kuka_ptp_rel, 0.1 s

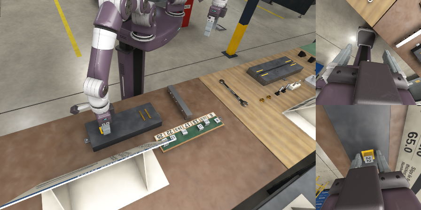R joints 76 53 12 78 0 36 -134, 177 -652 60, 0 0 -100, 85 -53 0, 46. L joints -33 8 11 108 0 53 33, 350 1 294, 0 0 -100, 0 -100 0, 94. Torso joints 792. Base. Camera 538 -946 700, -27 61 -74, 86 50 9

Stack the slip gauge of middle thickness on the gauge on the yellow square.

R: PTP_REL {A1 -2.18, A2 -2.28, A3 0.62, A4 2.31, A5 -0.04, A6 -0.64, A7 2.21}
L: PTP_REL {A1 0.01, A2 0.06, A3 -0.01, A4 -0.06, A5 0.00, A6 0.02, A7 -0.02}
